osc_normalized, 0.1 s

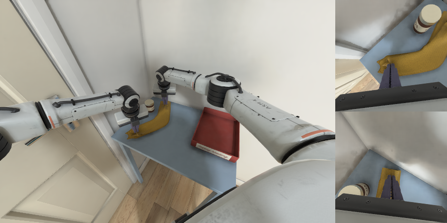R 714 -284 30, 30 -16 -94, -47 -88 0, 3. L 559 -42 32, 26 2 -97, 7 -100 0, 2. Base. Head -25 42. Camera 146 -35 500, 67 -32 -67, -42 -91 0

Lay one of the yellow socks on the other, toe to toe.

[-0.013, -0.005, -0.018, 0.000, 0.000, 0.000, 1.00, -0.008, 0.001, -0.027, 0.000, 0.000, 0.000, 0.98, 0.000, 0.000, 0.000, 0.000, 0.000]
